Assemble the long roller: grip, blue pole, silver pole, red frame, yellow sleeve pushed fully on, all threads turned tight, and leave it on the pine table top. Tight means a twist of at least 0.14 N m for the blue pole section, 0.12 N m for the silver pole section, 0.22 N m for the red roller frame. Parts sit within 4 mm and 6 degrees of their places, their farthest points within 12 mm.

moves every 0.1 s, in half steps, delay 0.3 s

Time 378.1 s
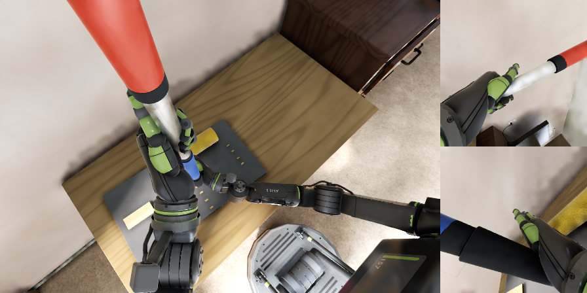C569 R458678304403494478478502598030t556604575i527643597m504653602r482645597l460621588e585688281 L490561292560462571579514440000t564404579i521469569m505470559r489470551l472461565e485595171

R506494502
R529488521e522504531
R556482541l500501499e551504569
R567484534l500502498e558510563
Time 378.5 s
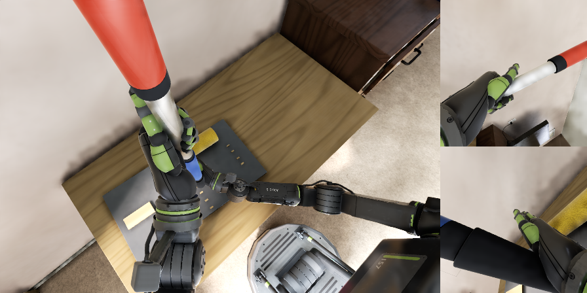C569 R458678304403494478478502597029t555604574i527643597m504653602r482645597l460623585e585688281 L490560292560463571579513440000t565404580i521469569m505470559r489470551l472461565e485594171

R566488511l500501498e555524526
R561490498l499501498e552532503
R562490496e554526507
R578490488l500501499e569524518 L502494497500500497500
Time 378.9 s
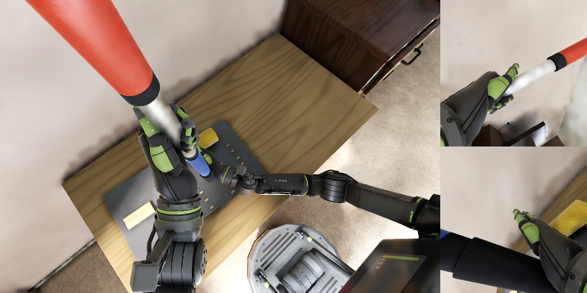C569 R467676309403494479479502598029t555604574i527643597m504653602r482645597l460623585e594689292 L491560293559458569579511440000t564404579i521468568m505469558r489470551l472461566e485594171

R597490482l500502498e583524521
R602490476l500501498e587530507
R598490471l500502498e581536480
R585492473e571530475
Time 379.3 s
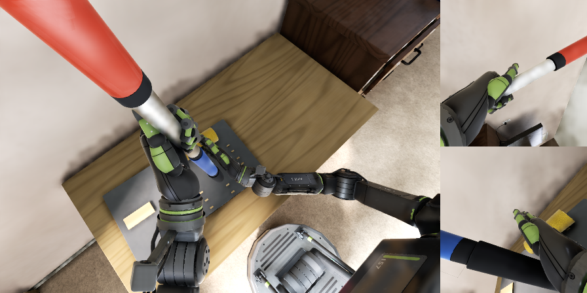C569 R482675308402494479479502598030t555604574i527643597m504653602r482645597l460622586e607695295 L490560292557455569579508439000t564403579i521468568m505469558r489470551l472461566e486593171

R568492478l500501498e557518487 L504496498499500502500
R543494485l499501498e536508494
R522498494e517504497
R508498499l499502498e506500499
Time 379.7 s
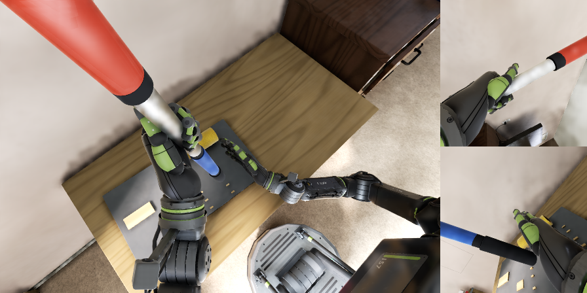C569 R502673302402494479479502598030t555604574i527643597m504653602r482645597l460623585e625702293 L491559292557455569579508439000t564403579i521468568m505469558r489470551l472461566e486593171

R504498498e502500501 L504496501
hold
Rl500501499
hold
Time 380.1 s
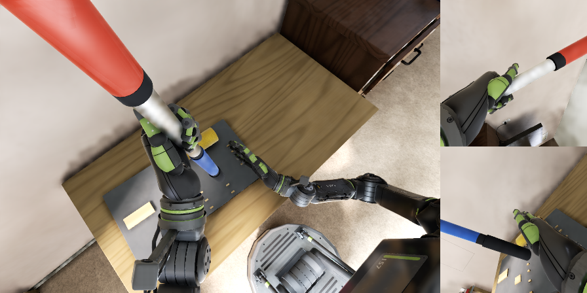C569 R508673300402494479479502598030t555604574i527643597m504653602r482645597l460622586e630703292 L491560292557455569579507439000t564403579i521468568m505469558r489470551l472461566e485594171

hold
Rt512491505i499495506m500497503r500499501
Rt523465522i497487513m500487512r501493507l501498502
Rt512435539i495472522m500471519r503481516l504493508
Rt475414544i496472519m499467517r504473518l508489512
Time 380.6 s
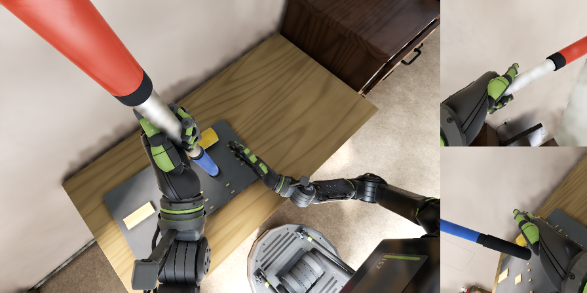C569 R508673300403493479479501598030t555604574i527643597m504653602r482645597l460624584e630703292 L491560292557455569579508439000t564403579i521468568m505469558r489470551l472461566e485594171

Rt445419529m499468511r504477514l509487513
Ri499488506r502483508l508487511
Rt473472498r501489505l504492506
Rt490489497l502496503
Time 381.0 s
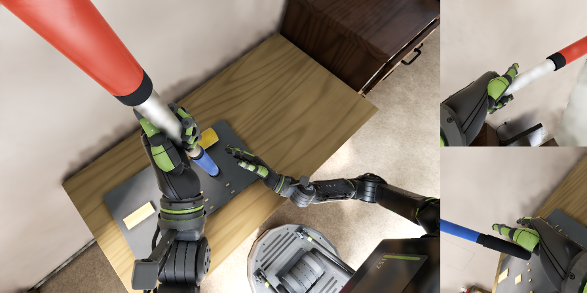C569 R508673300403493479479501598065t570542614i522618618m504625621r485627613l464618591e630703292 L491560292557455569579508439000t564403579i521468568m505469558r489470551l472461566e485594171

Rt492496499l501499501
hold
Rt496500500r500499500
Rt498516501i500485501m500488500r500488500l501491505 L503496500499498502500
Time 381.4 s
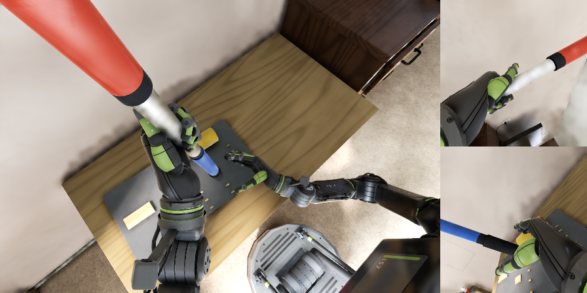C569 R508673300403493479479501598096t521489623i521606624m504607625r487608622l471605602e630703292 L491560292557455569579508439000t564403579i521468568m505469558r489470551l472461566e485594171

R502496497502504501500r500488500 L501496498497494500500
R500494493504506501500t500513500i500487500m500489499r500490499l500491504 L498496499497488498500
R502494491506506502500t500510500i500489500m500489500r500489500l500491503 L492496497497482498500
R500494490508508503500t500512500i500488500m500488500r500488500l500492502 L489496495495478496500
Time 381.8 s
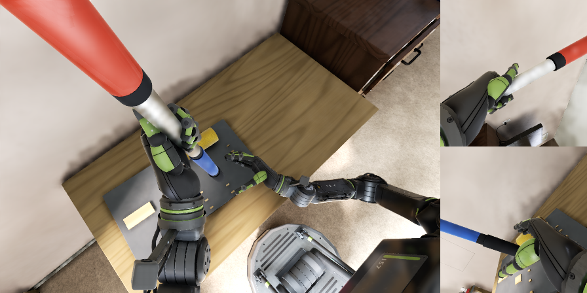C569 R508673300403493479479501598096t515492624i521601625m504604626r488604622l472603603e630703292 L490560292557456569579507440000t564403579i521468568m505469558r489470551l472461566e486593171

R498494489509508502500t500506500i500495500m500488500r500488500l500490501 L489498495495474494500e531462495
R499494487509510502500t500503500i500495500m500495500r500495500l500493501 L488500496495474494500e534460500
R498492486509510502500t500503500m500495500r500495500l500495500 L485502497495480496500e546448504
R498492486509510502500t500508500i500495500m500499500 L490498497497486498500e542456506
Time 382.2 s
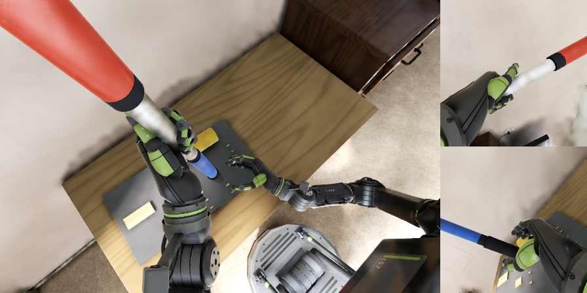C569 R508672298402493483484497599060t515510625i521583625m504587625r488587622l472589609e628705288 L487560292547456577586504450000t564403579i521468568m505469558r489470551l472461566e491586170

R499492487509510502500t500502500i500499500m500497500 Le522478504
R499494487506510502500t501508499i500495499m500496499 L503496500
R500494490506508502500t500498500i500501500m500499500
R500496493506506502500i500502500
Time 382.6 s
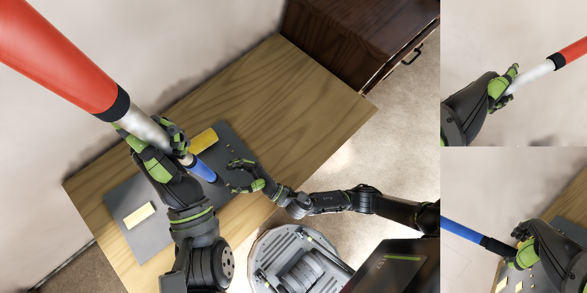C569 R507671296401493490491490599048t515516624i521578625m504580625r488580622l472581609e625707282 L483561291532456584593500464000t564403579i521468568m505469558r489470551l472461566e499577170

R502496494504504501500 L504496501
R502496494503502500500
hold
hold
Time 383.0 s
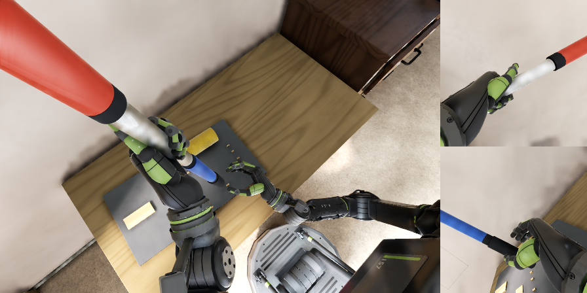C569 R506670294400493496497485599045t515517624i521577625m504578625r488579622l472581609e623708278 L483561291531456584593499464000t564403579i521468568m505469558r489470551l472461566e500576170

hold
R487496501502502501500
R472496502e469494502
R463496503
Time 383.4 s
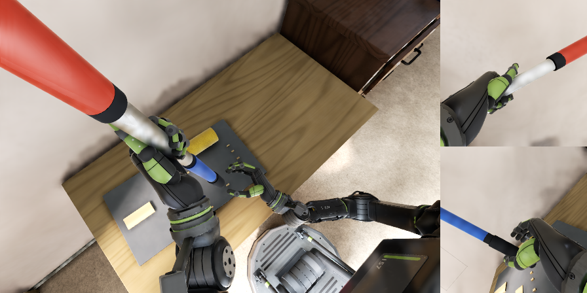C569 R506670293400493497498484599047t515516624i521578625m504579625r488579622l472581609e622709277 L483561291532456584593499464000t564403579i521468568m505469558r489470551l472461566e500576170

R463496503502500501500t500505500i500495500m500495500r500495500l500494500
R470496503
R479496502t500505500i500495500m500495500r500495500l500494500
Rt500504500i500495500m500495500r500495500l500494500
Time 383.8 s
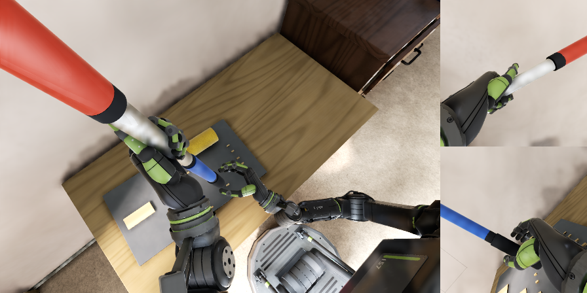C569 R499670294400493498499483598047t515516624i521578625m504578625r488579622l472581609e617708277 L483561291532456584593499464000t564403579i521468568m505469558r489470551l472461566e500576170

Rt500504500i500495500m500495500r500495500l500494500
Rt500504500i500495500m500495500r500495500l500494500
R503498500t500500499i500501500m500495500r500495500l500495500
Rt500507498i500496499m500498499r500495500
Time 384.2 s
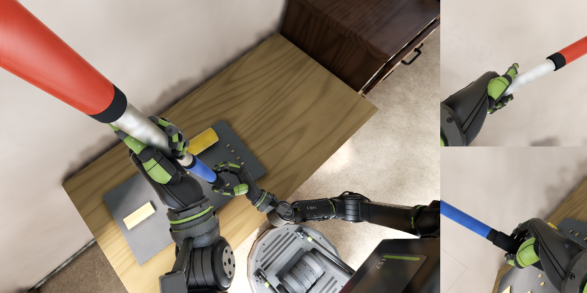C569 R495670294400492498499482598034t515522625i521571625m504571625r488572622l472572609e612706277 L483561291532456584593499464000t564403579i521468568m505469558r489470551l472461566e500576170

Rt502524494i500489497m500496498
Rt504537487i499481495m501492497r500495498
Rt504540484i499480494m501490497r500493498l501498500
R503498500498492499500i499478493m501489496 L508496499499506502500
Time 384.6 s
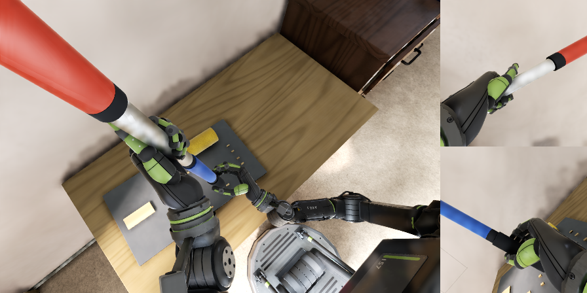C569 R495670294400492498499482598031t515522624i521569625m504568625r488567622l472567609e612706276 L483561291532456584593499464000t564403579i521468568m505469558r489470551l472461566e500576170

R503498502498486499500t504538484m500489496l500497500 L511496498500512503500
R504496505497478498500 L510494497503518502500e453550490
R502496504495472496500t504539483r501494498l500497500 L511494495503524502500e445566490
R500498503495470496500 L509494494503526502500e452564492
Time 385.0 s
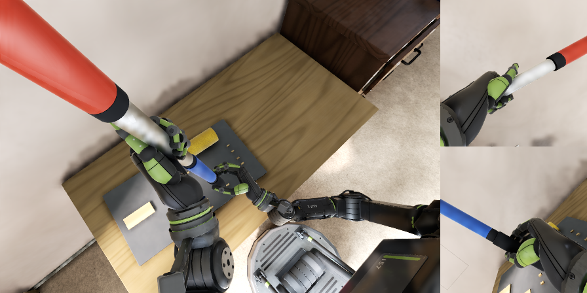C569 R494670294400493494495482598027t515526624i521568625m504567625r487566622l473566609e612706278 L484561291534456583592500462000t564403579i521468568m505469558r489470551l472461566e499577170

R502498504495472496500 L512494494502524504500
R505496504497480498500 L510492493503518502500
R504500501497486498500 L509494494502512501500
R503498500
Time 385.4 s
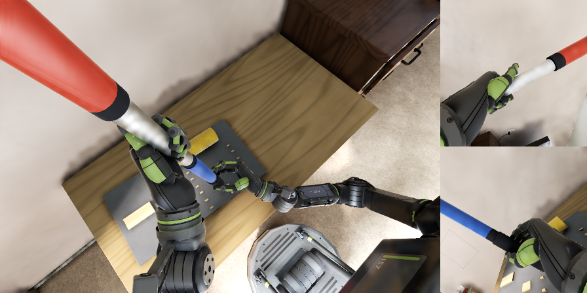C569 R494670294403495477478485596027t515525624i521567625m504567625r487565622l472565609e616703289 L485561290547455576586502448000t564403579i521468568m505469558r489470551l472461566e489589168

R503498502498496499500 L507494498
hold
R503500500 L507494500499502502500
hold
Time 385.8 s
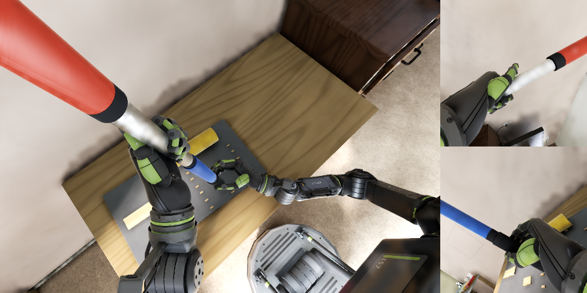C569 R494669294406495466467487594027t515525624i521567625m504566625r488565621l472565609e619699295 L486561289554455571581504441000t564403579i521468568m505469558r489470551l472461566e485596168

hold
R502498501498492499500 L508494499502508501500
R503498502497486498500 L512494497500514503500
R502500504497486498500i499480493m501492497l500499500 L510494497500514503500
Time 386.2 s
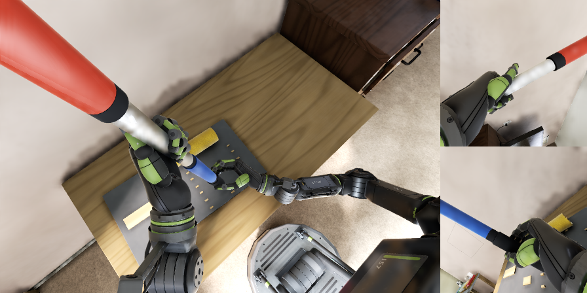C569 R494670294406496466467487593027t515525624i521567625m504566625r488565621l472565609e619699296 L486561289554455571580504441000t564403579i521468568m505469558r489470551l472461566e484597168

R502500501497486498500 L508494496502512501500
R502500501497484498500 L512494494502512501500e481546513
R503500502497484498500 L514492495502514504500e483544517
R503500502497480498500t504541482i500482494m500493499r500496499 L514492498502516504500e495514511
